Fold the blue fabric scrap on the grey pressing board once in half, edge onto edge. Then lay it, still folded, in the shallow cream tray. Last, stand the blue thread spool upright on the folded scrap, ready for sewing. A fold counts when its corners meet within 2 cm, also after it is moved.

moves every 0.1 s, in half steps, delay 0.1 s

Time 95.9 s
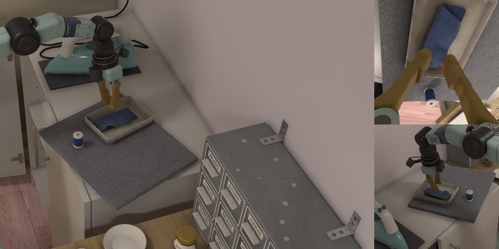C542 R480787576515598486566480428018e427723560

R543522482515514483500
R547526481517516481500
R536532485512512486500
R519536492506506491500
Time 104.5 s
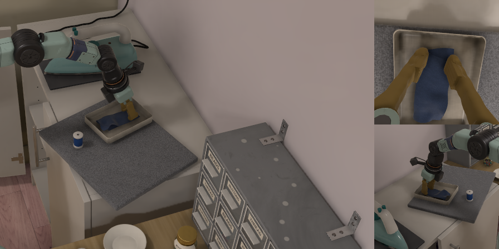C542 R493799583530594518553500415026e431727555

hold
hold
R500500500500500500496
hold
R500500500500500500496
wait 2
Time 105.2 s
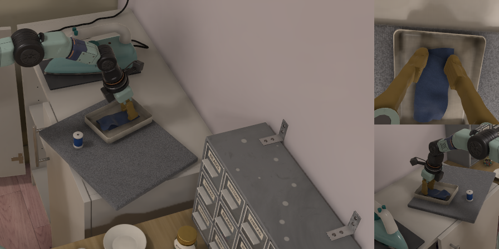C542 R493798583530594518553500415026e431727555

hold
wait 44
R500500500500498500496
R498500502500494500500
R499502504500492500496
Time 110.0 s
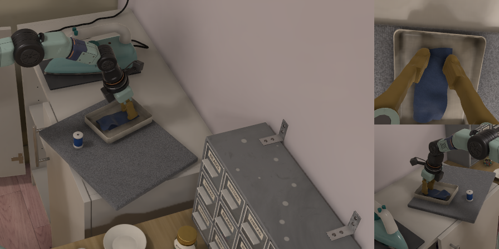C542 R493799583530594519554500416022e431727555

R499502504500490500500
R499502504500490500500
hold
hold
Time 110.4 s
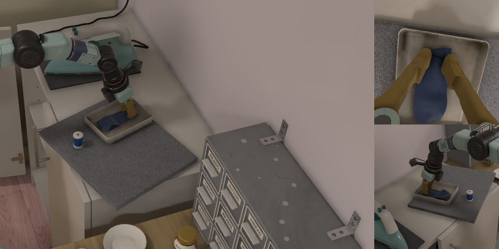C542 R493799584528594521559500420018e431728555

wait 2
R498484500
R495468497496500503500
R481462485487502508500
R464464472476504515500
